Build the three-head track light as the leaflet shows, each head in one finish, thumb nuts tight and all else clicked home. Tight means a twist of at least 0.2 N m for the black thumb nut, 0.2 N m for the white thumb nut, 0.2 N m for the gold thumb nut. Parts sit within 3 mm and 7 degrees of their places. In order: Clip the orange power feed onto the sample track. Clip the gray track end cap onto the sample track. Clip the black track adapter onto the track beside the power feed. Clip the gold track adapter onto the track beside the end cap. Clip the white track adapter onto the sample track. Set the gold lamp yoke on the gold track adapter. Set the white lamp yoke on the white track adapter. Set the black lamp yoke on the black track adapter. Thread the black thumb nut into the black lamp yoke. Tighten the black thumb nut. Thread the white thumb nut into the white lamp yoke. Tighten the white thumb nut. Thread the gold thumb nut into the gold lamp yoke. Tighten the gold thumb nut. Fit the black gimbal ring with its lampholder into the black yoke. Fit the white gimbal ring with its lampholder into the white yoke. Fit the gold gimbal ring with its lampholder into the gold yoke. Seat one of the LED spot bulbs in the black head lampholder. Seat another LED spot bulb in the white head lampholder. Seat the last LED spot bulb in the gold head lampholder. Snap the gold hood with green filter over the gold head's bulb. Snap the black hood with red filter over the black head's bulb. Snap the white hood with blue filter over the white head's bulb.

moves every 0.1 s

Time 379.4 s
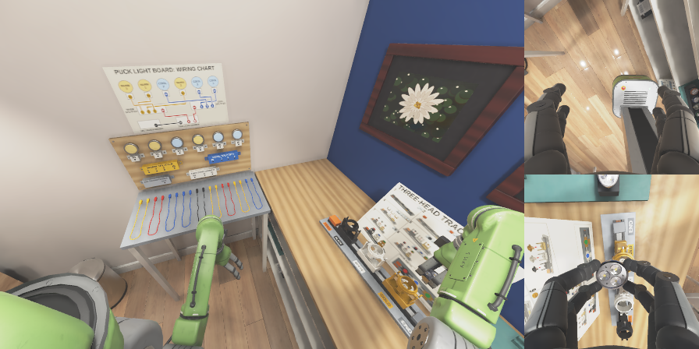C538 R637644310500600499405500469031t519477646i518524646m482524646r482477646e586608258 L465678329500600500597500478126t518574647i518426647m482426647r482574647e460641256

R476499550t500515495i500477492m500478492r500522492
R476499549
R476499549501499500500
R475499549
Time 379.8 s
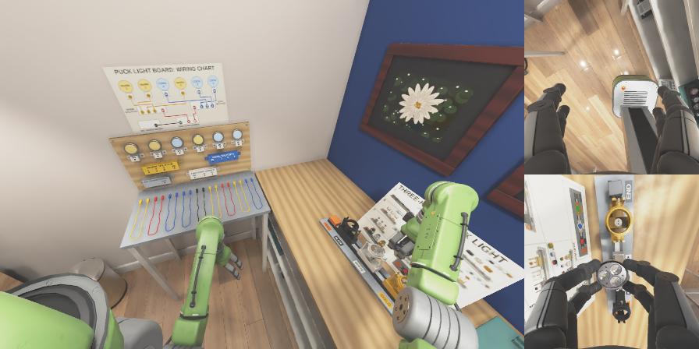C538 R627644331500600498405500469030t519477646i518524646m482524646r482477646e586608270 L465678328500600500597500478126t518574647i518426647m482426647r482574647e460641256

R475498549
R475498548
R475499548
R475500548
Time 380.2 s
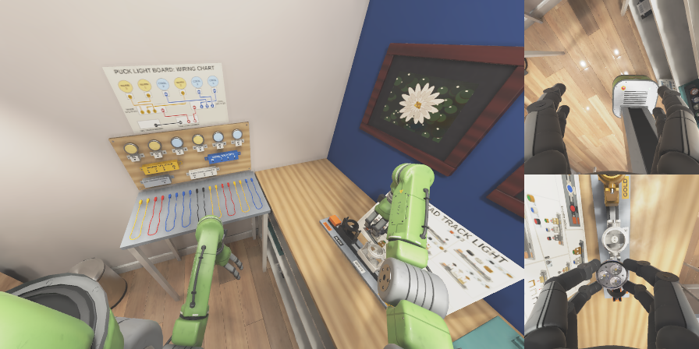C538 R616645352500600498405499469030t519477646i518524646m482524646r482477646e585606285 L465678328500600500597500478126t518574647i518426647m482426647r482574647e460641255

R476500546
R478502542
R483510531
R489517519
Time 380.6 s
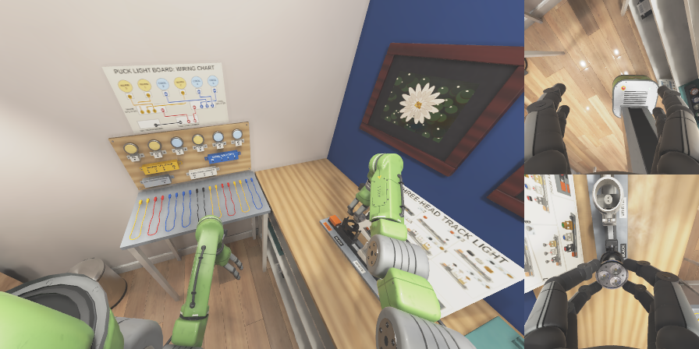C538 R608648368500600498405500469030t519477646i518524646m482524646r482477646e582601297 L466678328500600500597500478126t518574647i518426647m482426647r482574647e460640255

R495520508
R499517502
R501510499
R501503498t499513495i501481493m501482494r501519493
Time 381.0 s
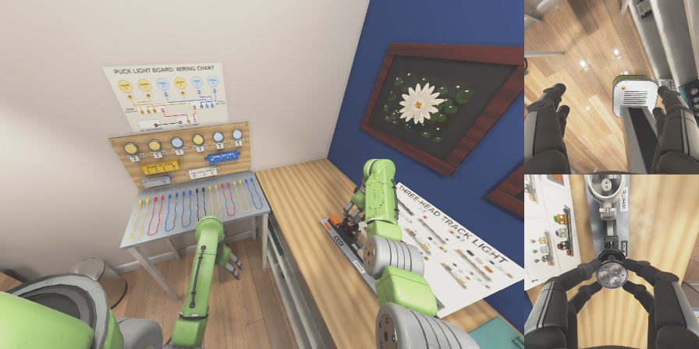C538 R607653370500600499405500469030t519477646i518524646m482524646r482477646e581603299 L465678328500600500597500478126t518574647i518426647m482426647r482574647e460641255

R500500498t499510497i501484495m501486496r501515495e500482499
Ri501484495m501485496r501515495
Ri501484495m501485496r501515495
R500502498500499500500i501484495m501485496r501515495
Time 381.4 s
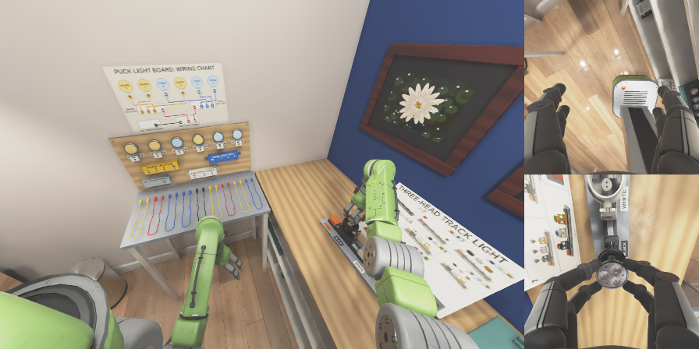C538 R608654370500600499405500468031t518477646i518524646m482524646r482477646e581604298 L465678328500600500597500478126t518574647i518426647m482426647r482574647e460640255

R501504497
R501506497i501484495m501485496r501515495
R500507497i501484495m501485496r501515495
R499506498i501484495m501485495r501515495
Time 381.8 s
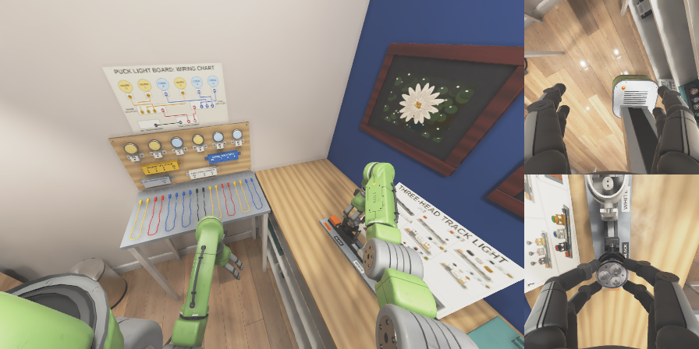C538 R608657369500600499405500468031t518477646i518524646m482524646r482477646e581605298 L465678328500600500597500478126t518574647i518426647m482426647r482574647e460640255

R499505499
R499504499
R499505498
R499506498t500512496i501482494m501483495r501518494
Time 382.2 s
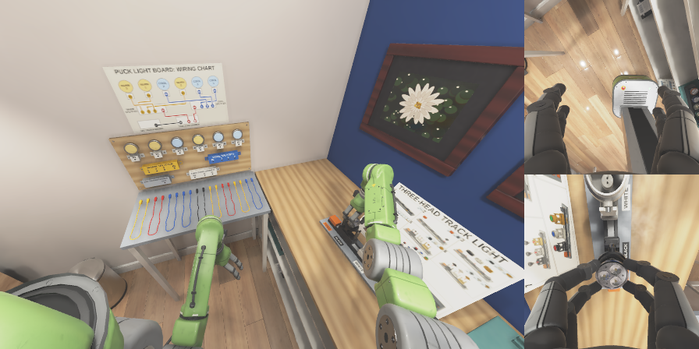C538 R608658370501600499405500468031t518477646i518524646m482524646r482477646e582605298 L466678328500600500597500478126t518574647i518426647m482426647r482574647e460641255

R500506498t500514496i501479493m501481494r501520493
R500505498t499515494i501477491m501478492r501522491
Ri501477491m501478492r501522491
R499502498i501477492m501478493r501522492
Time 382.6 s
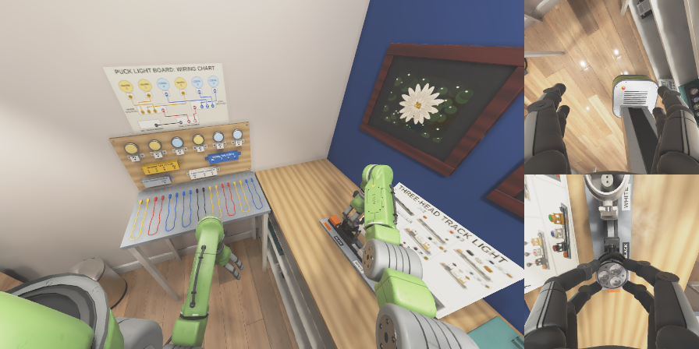C538 R608659370500600499405500468030t518477646i518524646m482524646r482478646e582606298 L466678328500600500597500478126t518574647i518426647m482426647r482574647e460641256

R500500498i501478492m501479493r501522492
R500500498t500515495i501478492m501479493r501522492
Ri501478492m501478492r501522492
R499500498i501478492m501478492r501522492
Ri501478492m501479493r501522492
Rt499511497i501483495m501484495r501517495
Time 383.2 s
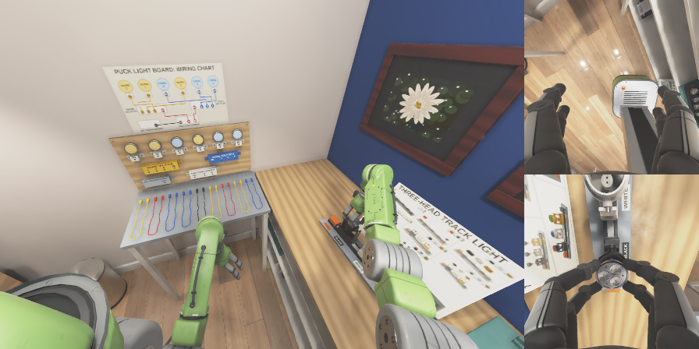C538 R608658369500600499405500468031t519477646i518524646m482524646r482477646e581606298 L466678328500600500597500478126t518574647i518426647m482426647r482574647e460641255

Rt500504499i500494499m500494499r500506499
Rt500499500i500501500m500501500r500499500
Ri500501500m500501500
Rt500498500i500501500m500502500r500499500
Rt500498500i500502500m500502500r500498500
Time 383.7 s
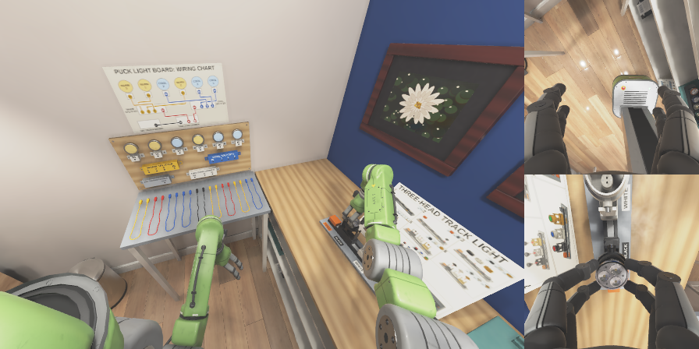C538 R608659369500600499405500468036t519475646i518526646m482526646r482475647e581606298 L466678328500600500597500478126t518574647i518426647m482426647r482574647e460641255

Rt500495500i500505500m500505500r500494500
Rt500495500i500505500m500505500r500493500
Ri500503500m500503500r500496500
hold
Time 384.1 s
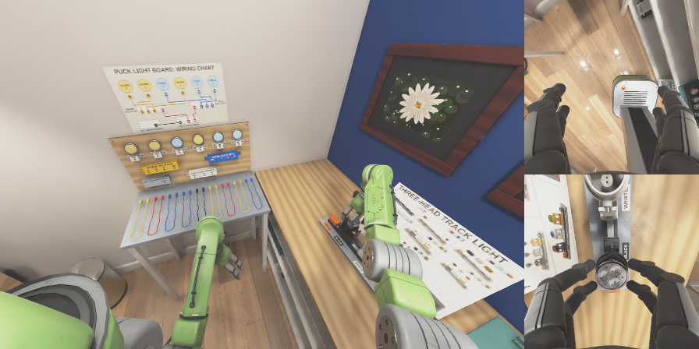C538 R608659369500600499405500468045t519469646i518531646m482531646r482469647e581606297 L465678328500600500597500478126t518574647i518426647m482426647r482574647e460640255

hold
hold
hold
R500494499
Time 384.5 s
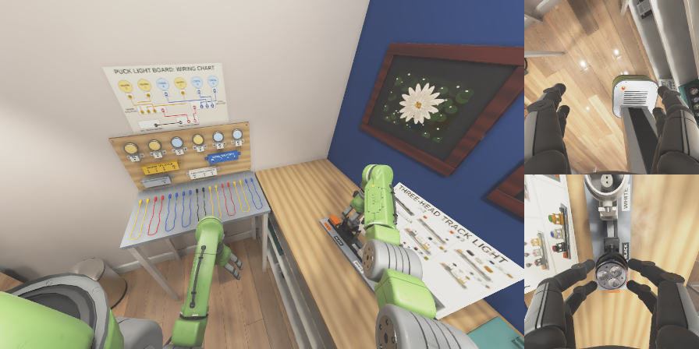C538 R608659369500600499405500468045t519469646i518531646m482531646r482469647e581606298 L465678328500600500597500478126t518574647i518426647m482426647r482574647e460640255

R500489498
R500486498501500500500
R499487498
hold
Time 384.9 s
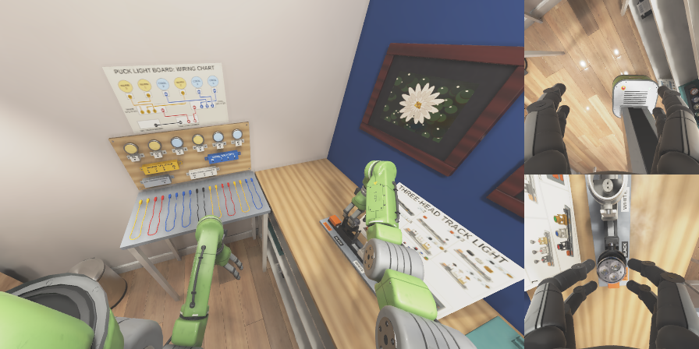C538 R608654369500600500405500468045t519469646i518531646m482531646r482469647e581605297 L465678328500600500597500478126t518574647i518426647m482426647r482574647e460640255

R499496499
hold
hold
Rt500502500i500498500m500498500r500503500
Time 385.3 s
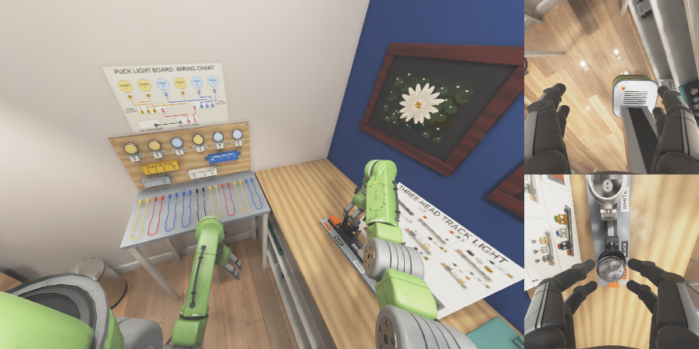C538 R608653369500600500405500468045t519469646i518531646m482531646r482469647e581604298 L465678328500600500597500478126t518574647i518426647m482426647r482574647e460640255

Rt500504500i500495500m500496500r500505500
Rt500504500r500505500
Rt500504500i500495500m500496500r500505500
Rt500504500i500495500m500496500r500505500
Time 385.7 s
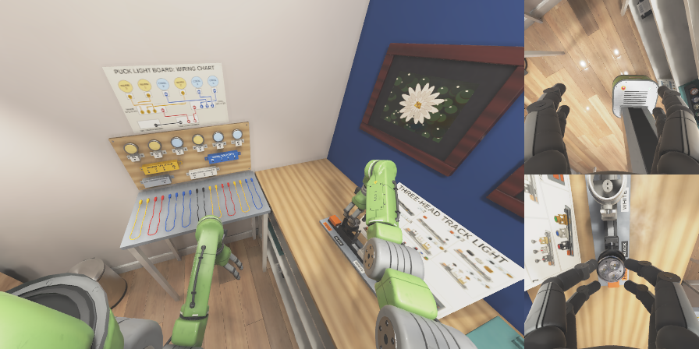C538 R608653369500600500405500468035t519474646i518525646m482526646r482475647e581604298 L465678328500600500597500478126t518574647i518426647m482426647r482574647e460640255

Rt500504500i500495500m500496500r500505500
Rt500504500i500496500m500496500r500505500
Rt500504500i500496500m500496500r500505500
Rt500504500i500496500m500496500r500505500
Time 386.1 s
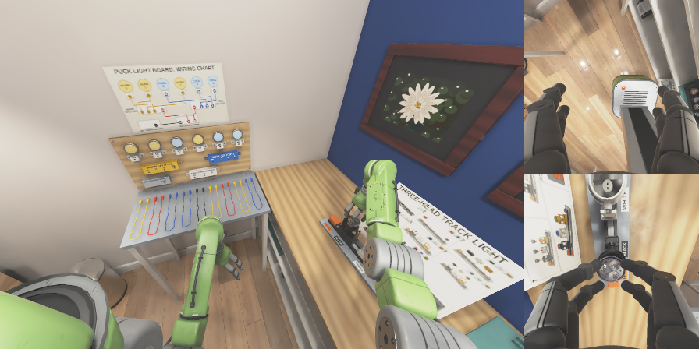C538 R608653369500600500405500468024t519480646i518520646m482521646r482481647e581604298 L465678328500600500597500478126t518574647i518426647m482426647r482574647e460640255

Rt500504500i500496500m500496500r500505500
Rt500504500i500496500m500496500r500505500
Rt500504500i500496500m500496500r500505500
Rt500504500i500496500m500496500r500505500
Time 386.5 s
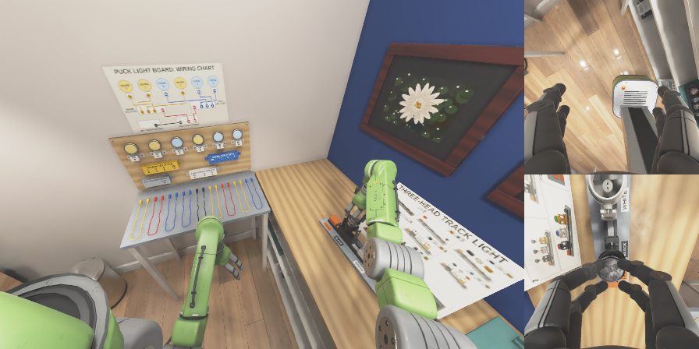C538 R608653369500600500405500468015t519485646i518515646m482517646r482487647e581604298 L465678328500600500597500478126t518574647i518426647m482426647r482574647e460640255

Rt499504500i500496500m500496500r500505500
Rt499504500i500495500m500496500r500505500
Rt500504500i500495500m500496500r500505500
Rt500504500i500495500m500496500r500505500
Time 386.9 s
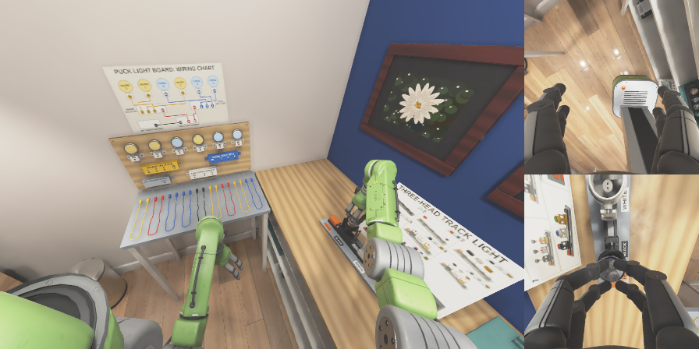C538 R608653369500600500405500468004t518490646i518510646m482512646r482493647e581604298 L465678328500600500597500478126t518574647i518426647m482426647r482574647e460640255

Rt500504500i500495500m500496500r500504500
Rt500504500i500495500m500496500
Rt500504500i500496500m500496500
Rm500495500
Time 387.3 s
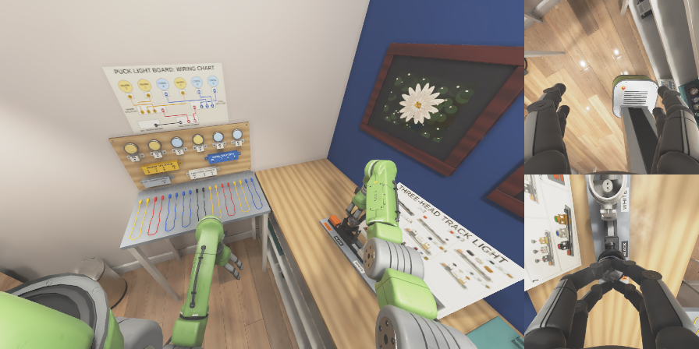C538 R608653369500600500405500468000t518493647i518507647m482509647r482495647e581604298 L465678328500600500597500478126t518574647i518426647m482426647r482574647e460640255

Rt500503500m500495500
Rt500504498i500493497m500495498r500507497
Rt500505498i500492497m500495497
Rr500507497
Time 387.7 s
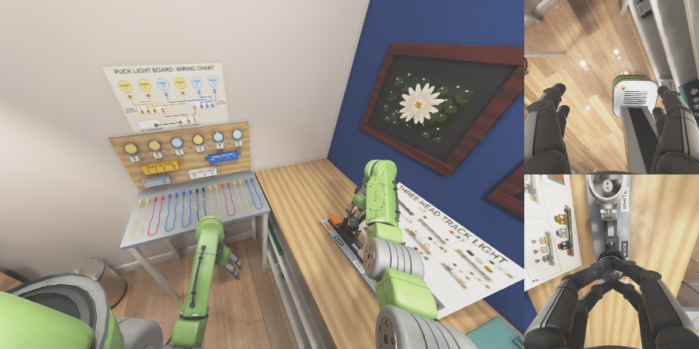C538 R608653369500600500405500468000t518494647i518506647m482508647r482495647e581604298 L465678328500600500597500478126t518574647i518426647m482426647r482574647e460640255

R500500498m500495498
R500503499
R499505499t500504498i500493497
R499506499
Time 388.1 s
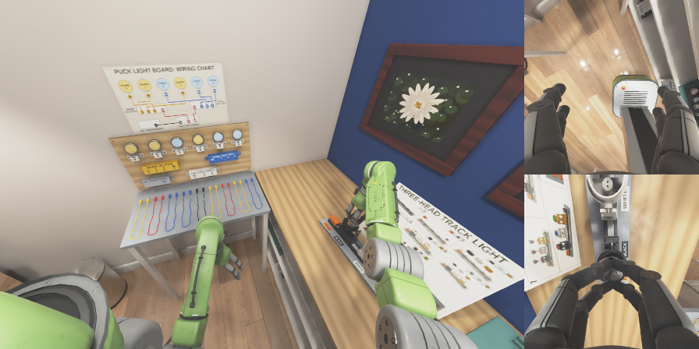C538 R608655369500600500405500468000t518494647i518506647m482508647r482495647e581605298 L465678328500600500597500478126t518574647i518426647m482426647r482574647e460640255

R499507498500499500500
R499505498500493500500i500494497r500505497
R500504498500487500500t500504498
R500504499500489500500t500509495i500486493m500487494r500513493
